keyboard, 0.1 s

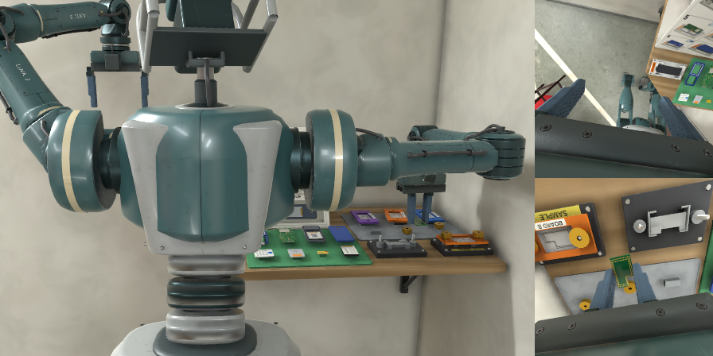R 389 395 1207, 0 100 0, -99 0 -16, 27. L -356 105 1205, 0 100 0, 100 0 4, 110. Base. Camera 1312, 0 23 97, 100 -1 0

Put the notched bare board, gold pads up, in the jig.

R> a7 s6 e10 x9
